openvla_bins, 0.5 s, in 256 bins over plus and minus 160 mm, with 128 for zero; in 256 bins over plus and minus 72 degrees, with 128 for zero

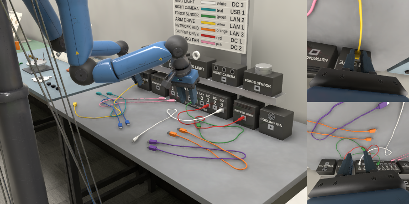R 128 -11 1281, 24 75 61, -84 -16 52, 34. L -79 -107 1884, 36 72 59, -64 -26 72, 22. Base. Camera 654, -5 -93 -38

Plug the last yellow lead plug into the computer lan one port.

128 128 128 128 128 128 92 128 128 128 128 128 128 0 128 128 128
